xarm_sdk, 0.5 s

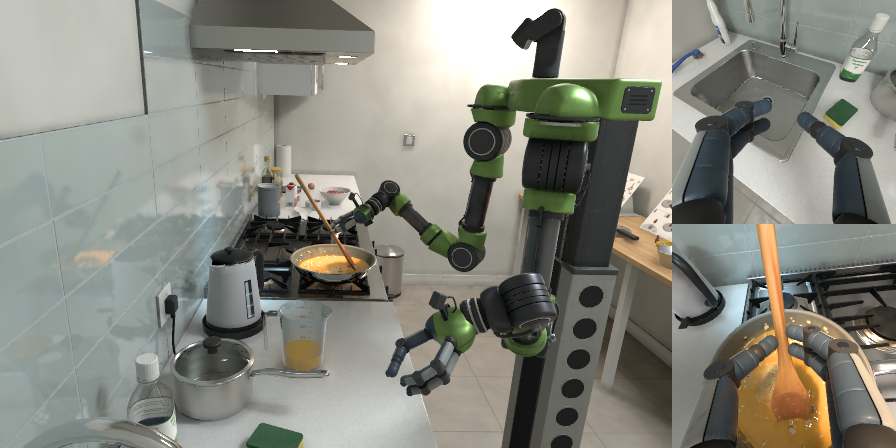R 542 -340 196, 85 0 -53, 0 -100 0, 8, tips 0 -15 145, 12 10 146, -12 11 146. L 442 568 236, 75 44 -50, 46 -88 -9, 28, tips 0 23 145, 12 -22 147, -12 -22 146. Base. Camera 574 1222 685, -2 -96 -29, -100 2 3
right.set_servo_cartesian([541.7, -340.0, 196.0, -179.9, -58.2, -0.2])
right.set_gripper_position(55)
right.move_thumb(0.0, -14.8, 144.8)
right.move_index(11.5, 10.1, 146.2)
right.move_middle(-11.5, 10.8, 146.0)
left.set_servo_cartesian([442.0, 568.2, 236.3, -169.3, -59.4, 18.2])
left.set_gripper_position(191)
left.move_thumb(0.0, 23.4, 145.4)
left.move_index(11.5, -21.6, 146.6)
left.move_middle(-11.5, -22.3, 146.4)
base.move(0.0, 0.0, 0.0)

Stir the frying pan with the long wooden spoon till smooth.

right.set_servo_cartesian([539.9, -353.4, 196.5, -180.2, -58.1, -0.1])
right.set_gripper_position(0)
right.move_thumb(0.0, 2.8, 137.3)
right.move_index(11.5, -7.2, 137.7)
right.move_middle(-11.5, -5.5, 138.3)
left.set_servo_cartesian([441.7, 568.2, 236.5, -169.4, -59.4, 18.3])
left.set_gripper_position(190)
left.move_index(11.5, -21.5, 146.7)
left.move_middle(-11.5, -22.4, 146.3)
base.move(0.1, -0.2, 0.0)
